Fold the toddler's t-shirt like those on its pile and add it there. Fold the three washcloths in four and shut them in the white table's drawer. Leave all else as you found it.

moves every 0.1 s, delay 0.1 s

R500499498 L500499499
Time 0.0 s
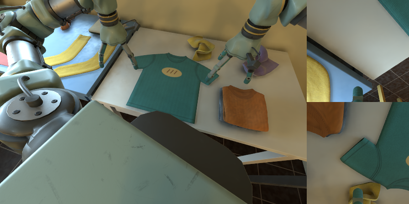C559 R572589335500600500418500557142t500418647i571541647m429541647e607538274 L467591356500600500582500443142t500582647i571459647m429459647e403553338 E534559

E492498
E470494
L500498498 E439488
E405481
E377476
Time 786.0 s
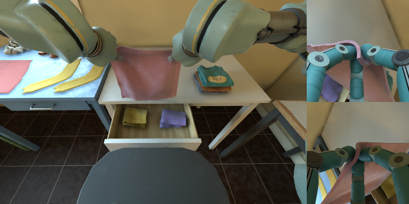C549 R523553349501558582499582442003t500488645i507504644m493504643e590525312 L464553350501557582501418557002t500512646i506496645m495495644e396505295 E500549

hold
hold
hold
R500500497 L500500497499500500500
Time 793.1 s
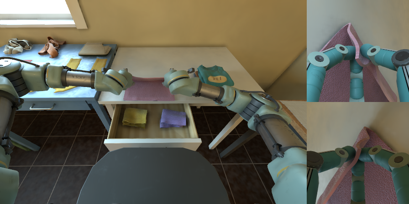C549 R523608383501557582499582443003t500488645i507504644m493504643e588584312 L464608383501557582501418557002t500512646i506496645m495495644e400552314 E500549

R500506481501502500500 L500507482
R500506481 L500507483
R500507481 L500507483501501500500
R500507481501501500500 L500507483e496505498
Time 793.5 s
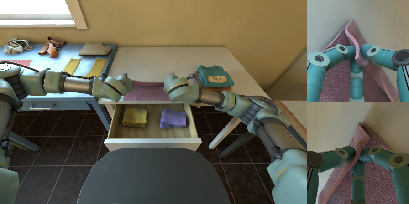C549 R523610376502557582499582443003t500488645i507504644m494504643e589587310 L464611377502557582501418557002t500512646i506496645m495495644e398555313 E500549

R500507481 L500507482501501500500e496505498
R500507481501501500500 L500506483501501500500
R500508481 L500507483501501500500
R500507481501502500500 L500507483501502500500
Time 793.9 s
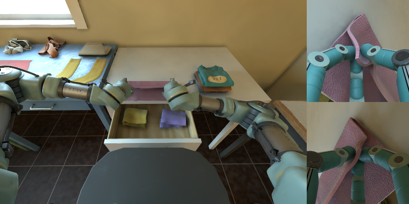C549 R523613370503556583498583444003t500488645i507504644m494504643e589591308 L464614372503556583502417556002t500512646i506496645m495495644e397557312 E500549

R500507481 L500507483
R500507481501502500500 L499508483
R500506482 L499506485501501500500
R500506484 L499506486
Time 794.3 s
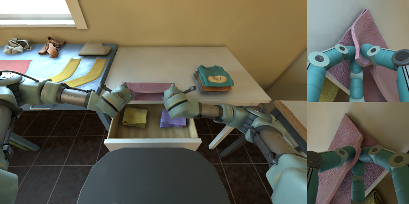C549 R523616364504555583497583445003t500488645i507504644m494504643e589596306 L464616366504555583503417555002t500512646i506496645m495495644e396560311 E500549

R500504488 L500504489
R500503491 L501503491
R500501494501501500500
hold
